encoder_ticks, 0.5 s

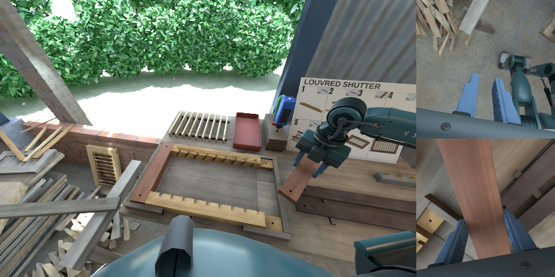R joints 98 83 -106 121 -94 83 -87, 352 -369 92, 0 -1 -100, -81 -58 0, 50. L joints 117 100 -97 134 -79 108 -144, 260 385 204, 0 0 -100, 0 -100 0, 20. Torso joints 412. Base. Head -9 43. Camera 111 -13 495, 72 -11 -68, -15 -99 0
3166,2997,840,3429,981,2990,1054,50,3380,3191,947,3577,1151,3272,409,20,412,0,0,2048,1949,2537

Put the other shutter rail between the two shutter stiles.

3135,2854,839,3520,959,2966,946,40,3382,3191,948,3577,1152,3273,409,20,411,0,0,2048,1949,2537
